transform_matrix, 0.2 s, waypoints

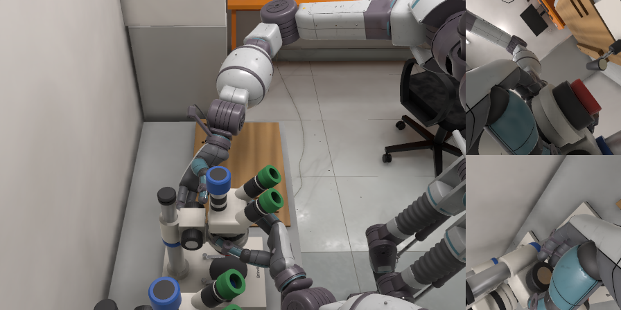R 703 195 1059, -2 100 4, 52 4 -85, 58, tips 22 18 153, 34 97 154, 9 98 154. L 619 251 1066, 89 -44 11, 44 90 0, 81, tips 21 -8 153, 33 -109 155, 9 -109 154. Base. Camera 618 868 1893, 0 -71 -70, -100 1 0
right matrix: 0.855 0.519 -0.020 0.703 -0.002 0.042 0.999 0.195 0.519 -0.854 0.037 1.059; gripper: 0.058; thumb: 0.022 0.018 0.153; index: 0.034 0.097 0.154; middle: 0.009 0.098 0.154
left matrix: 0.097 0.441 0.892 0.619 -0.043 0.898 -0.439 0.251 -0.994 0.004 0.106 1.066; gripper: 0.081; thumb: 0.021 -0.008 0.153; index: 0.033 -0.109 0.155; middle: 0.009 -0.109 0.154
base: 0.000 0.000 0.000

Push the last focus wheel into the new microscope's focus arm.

right matrix: 0.855 0.519 -0.011 0.703 -0.005 0.030 1.000 0.195 0.519 -0.854 0.028 1.059; gripper: 0.060; index: 0.034 0.098 0.154; middle: 0.009 0.099 0.154
left matrix: 0.098 0.437 0.894 0.619 -0.041 0.899 -0.435 0.251 -0.994 0.006 0.106 1.067; gripper: 0.071; thumb: 0.020 -0.008 0.153; index: 0.033 -0.108 0.155; middle: 0.009 -0.108 0.154
